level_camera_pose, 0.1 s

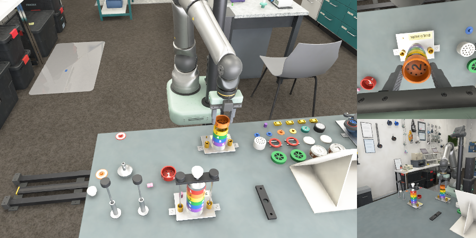R 162 636 709, 0 100 -1, 100 0 9, 55. Camera 789, 0 66 75, 100 0 0
R540659427500600499600500509055

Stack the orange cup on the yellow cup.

R540660427500600499600500509045
